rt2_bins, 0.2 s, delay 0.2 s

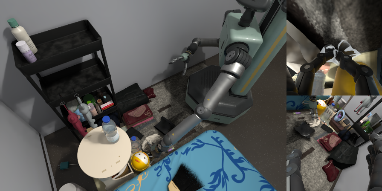R 391 18 368, 41 85 -34, 77 -12 63, 126, tips 0 -75 145, 23 74 147, 0 74 147, -23 74 147. L 472 668 24, 35 11 -93, -27 96 1, 0, tips 0 10 146, 23 -102 130, 0 -7 148, -23 -101 130. Camera 398 1082 1352, 16 -58 -80, -97 -24 -2

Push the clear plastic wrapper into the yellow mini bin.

0 128 128 128 128 128 128 0 128 128 128 128 128 128 128 128 128 128 128 128 128 128 128 128 128 128 255 128 128 128 128 132 131 128 128 128 128 132 131
